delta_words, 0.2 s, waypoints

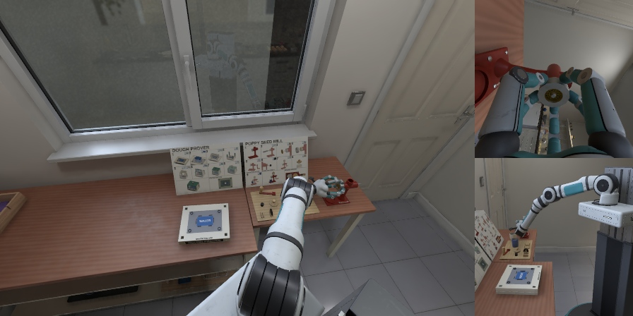R 569 867 728, 99 0 14, 10 -74 -67, 44, tips 0 -29 145, 28 -10 145, 18 25 145, -18 25 146, -29 -10 146. Base. Camera 1731, 0 67 74, 100 0 0

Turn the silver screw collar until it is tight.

R left 1 near 1 tipaway 17 tipleft 2 close 15t500529483i460514472m476467472r524466472l540513472 B500500500
